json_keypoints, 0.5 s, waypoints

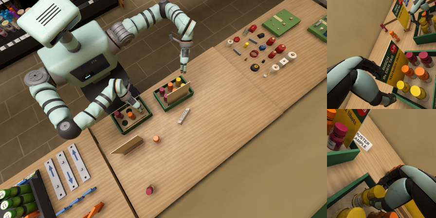R 383 92 118, 0 0 -100, 98 20 0, 23, tips 13 20 104, 18 55 105, 4 56 105. L 380 421 242, 0 0 -100, -81 58 0, 45, tips 12 -10 104, 17 -68 106, 4 -68 105. Base. Camera 743 86 956, -30 14 -95, 58 81 -6
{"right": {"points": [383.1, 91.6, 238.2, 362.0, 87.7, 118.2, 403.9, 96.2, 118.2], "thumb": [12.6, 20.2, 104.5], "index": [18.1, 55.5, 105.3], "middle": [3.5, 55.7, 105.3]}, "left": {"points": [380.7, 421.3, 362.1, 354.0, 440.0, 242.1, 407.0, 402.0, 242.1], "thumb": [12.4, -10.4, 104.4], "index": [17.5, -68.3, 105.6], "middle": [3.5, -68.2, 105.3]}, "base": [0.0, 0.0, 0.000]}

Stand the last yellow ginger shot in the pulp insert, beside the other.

{"right": {"points": [382.4, 91.8, 223.3, 368.8, 89.4, 103.3, 396.0, 95.0, 103.4], "thumb": [13.8, 37.0, 100.3], "index": [16.8, 44.9, 102.2], "middle": [3.2, 50.1, 103.3]}, "left": {"points": [380.4, 421.2, 362.2, 353.6, 440.0, 242.2, 406.8, 401.9, 242.2], "thumb": [12.2, -10.5, 104.4], "index": [17.5, -68.5, 105.7], "middle": [3.6, -68.6, 105.2]}, "base": [0.0, 0.1, 0.000]}
